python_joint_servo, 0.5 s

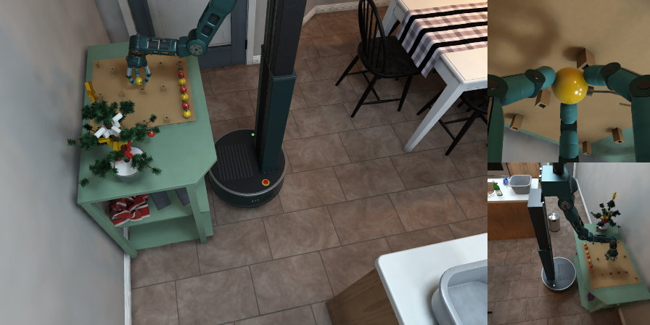R joints 15 22 70 -30 -70 -106, 539 -150 901, 16 11 -98, -19 98 8, 33, tips 0 -24 152, 22 13 152, -22 13 152. Torso joints 830. Base. Camera 288 1121 2048, -12 -52 -85, -98 20 2
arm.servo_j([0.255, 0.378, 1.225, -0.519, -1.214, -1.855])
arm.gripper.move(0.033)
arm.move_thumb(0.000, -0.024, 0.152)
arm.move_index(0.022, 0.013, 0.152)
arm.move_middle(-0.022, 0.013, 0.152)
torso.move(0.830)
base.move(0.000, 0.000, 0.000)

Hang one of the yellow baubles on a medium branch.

arm.servo_j([0.233, 0.387, 1.298, -0.243, -1.390, -1.734])
arm.gripper.move(0.018)
arm.move_thumb(0.000, -0.016, 0.149)
arm.move_index(0.012, 0.007, 0.148)
arm.move_middle(-0.012, 0.007, 0.148)
